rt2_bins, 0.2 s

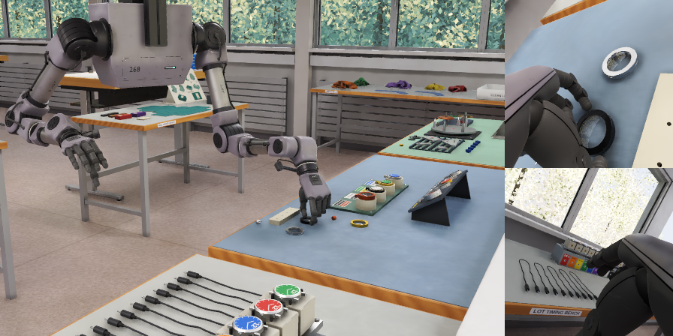R 363 -300 190, 61 13 -78, 79 -16 59, 96, tips 15 -12 123, 26 105 124, 5 106 125, -16 106 122, -40 102 103. L 542 267 4, 0 0 -100, -96 28 0, 36, tips 15 -11 114, 24 -81 115, 5 -43 74, -11 -40 66, -27 -38 59. Base. Camera 1738 -786 563, -79 56 -24, 58 82 1

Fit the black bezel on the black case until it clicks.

0 128 128 128 128 128 128 0 128 128 128 128 128 128 128 128 128 128 128 128 128 128 128 128 128 128 128 128 128 174 129 125 124 128 131 124 128 128 128 128 128 128 128 128 128 128 128 128
